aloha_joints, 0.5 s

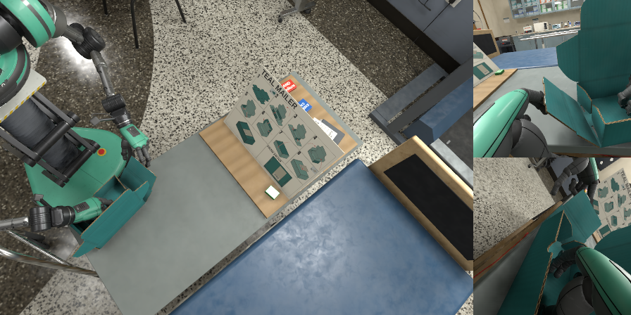R joints 58 55 -74 102 76 -37 -43, 503 -127 19, 30 -3 -95, 21 98 4, 49, tips 15 15 124, 24 79 125, 6 79 125, -10 40 66, -21 39 60. L joints 4 31 -22 120 19 -43 46, 482 86 57, 24 -52 -82, -97 -5 -25, 75, tips 14 -2 124, 23 -92 125, 6 -92 125, -10 -41 66, -22 -39 59. Torso joints 239. Base. Camera 910 -119 1141, -11 37 -92, 84 53 12
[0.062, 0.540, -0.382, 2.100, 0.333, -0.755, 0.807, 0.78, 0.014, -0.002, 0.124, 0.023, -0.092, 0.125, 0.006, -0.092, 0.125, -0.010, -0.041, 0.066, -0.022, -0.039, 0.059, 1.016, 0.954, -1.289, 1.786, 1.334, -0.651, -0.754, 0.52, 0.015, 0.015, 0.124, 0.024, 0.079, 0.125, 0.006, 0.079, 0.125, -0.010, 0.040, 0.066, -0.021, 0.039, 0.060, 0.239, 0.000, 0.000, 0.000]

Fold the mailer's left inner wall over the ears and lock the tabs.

[-0.114, 0.035, -0.539, 2.065, -0.730, -0.716, 1.040, 0.78, 0.015, -0.002, 0.124, 0.024, -0.092, 0.125, 0.006, -0.092, 0.125, -0.010, -0.041, 0.065, -0.021, -0.039, 0.059, 1.002, 0.937, -1.300, 1.752, 1.352, -0.639, -0.789, 0.36, 0.018, 0.023, 0.124, 0.026, 0.079, 0.126, 0.006, 0.079, 0.125, -0.010, 0.041, 0.066, -0.021, 0.040, 0.060, 0.238, 0.000, 0.000, 0.000]
